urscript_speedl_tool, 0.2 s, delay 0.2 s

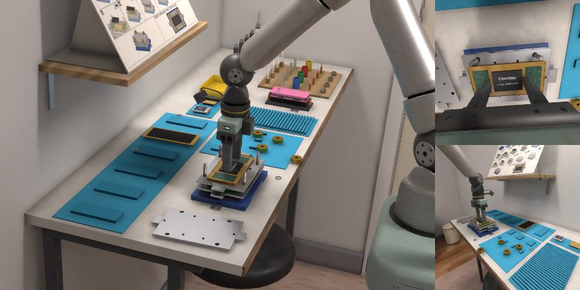R 72 768 1527, 1 100 0, 32 0 95, 63. Camera 839, 2 43 90, 100 -5 0

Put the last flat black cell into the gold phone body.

speedl(in_tool([0.000, 0.000, 0.000, 0.00, 0.00, 0.00]), a=5)
rq_move(174)
